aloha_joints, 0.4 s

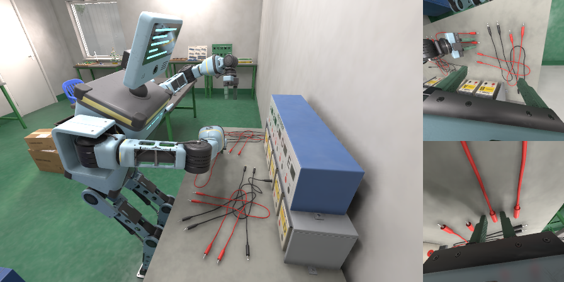R joints 112 -6 -102 86 76 -47 14, 422 219 815, 7 52 -85, -99 13 0, 28. L joints 153 73 -105 91 118 -97 1, 476 423 1069, 4 -34 -94, 38 88 -30, 110. Torso joints 378. Base. Camera 529 -728 1444, -13 85 -51, 99 14 -3
[2.666, 1.266, -1.839, 1.593, 2.066, -1.694, 0.016, 1.00, 1.947, -0.100, -1.781, 1.495, 1.327, -0.829, 0.240, 0.26, 0.378, 0.000, 0.000, 0.000]

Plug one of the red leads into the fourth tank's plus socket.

[2.666, 1.265, -1.839, 1.593, 2.066, -1.694, 0.016, 1.00, 1.947, -0.099, -1.781, 1.496, 1.325, -0.828, 0.240, 0.00, 0.378, 0.000, 0.000, 0.000]
